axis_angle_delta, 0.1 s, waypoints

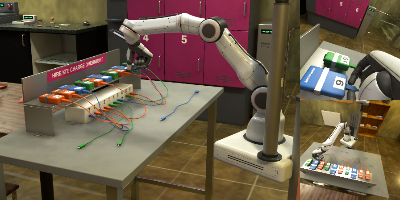R 805 81 944, 26 6 -96, 21 -98 0, 4, tips 19 49 153, 26 84 158, 9 64 89, -15 61 79, -31 59 72. Base. Camera -797 1453 1401, 70 -66 -28, -68 -73 0

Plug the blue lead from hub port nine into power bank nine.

position: 0.0 0.0 0.0; gripper: 0.6; thumb: 0.0 -0.1 0.0; index: 0.0 0.2 0.0; middle: 0.0 -0.1 0.3; ring: 0.0 -0.1 0.2; little: 0.0 -0.1 0.2
base: 0.0 -0.1 0.0
